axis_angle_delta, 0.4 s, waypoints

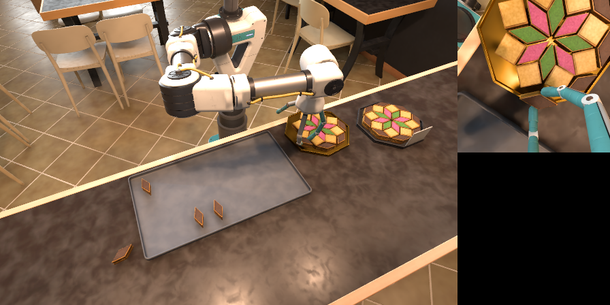R 491 34 42, 0 5 -100, 100 8 0, 105, tips 0 -138 177, 18 10 202, -17 9 201. Base. Camera 950 -452 721, -59 26 -77, 44 90 -4

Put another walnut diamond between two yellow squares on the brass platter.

position: 0.1 -0.2 -1.4; rotation: 0.35 -0.92 -0.16 0.1; gripper: 10.2; thumb: 0.0 0.1 0.0; index: -0.2 -0.1 0.0; middle: 0.2 0.0 -0.1
base: 0.0 0.0 0.0
